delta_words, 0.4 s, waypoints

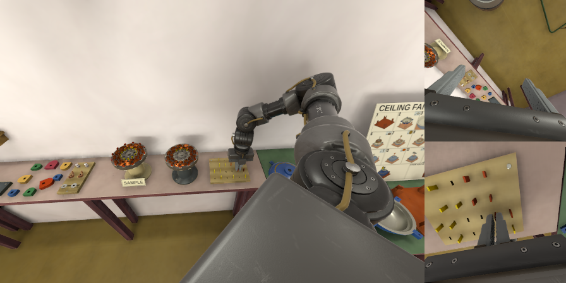R 130 649 502, 0 100 0, 100 0 7, 6. L -554 195 110, 0 100 0, -69 0 -72, 110. Base. Head -46 43. Camera 693, 0 68 73, 100 0 0

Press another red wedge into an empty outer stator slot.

R up 4 close 6 L right 0 B500500500
